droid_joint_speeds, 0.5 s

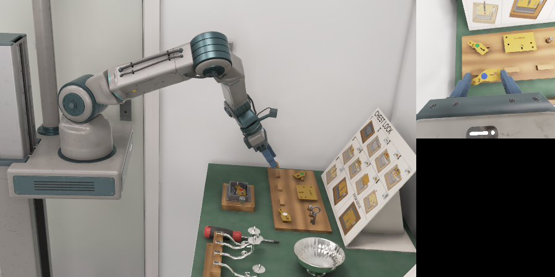R joints 19 63 53 110 -117 52 -69, 634 159 80, 58 -5 -82, -9 -100 -1, 62. Torso joints 578. Base. Camera 327 -1328 779, 6 92 -39, 100 -4 4

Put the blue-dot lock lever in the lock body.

[0.48, -0.15, 0.06, 0.62, -0.39, 0.01, 0.34, 0.52, 0.000, 0.000, 0.000, 0.000]
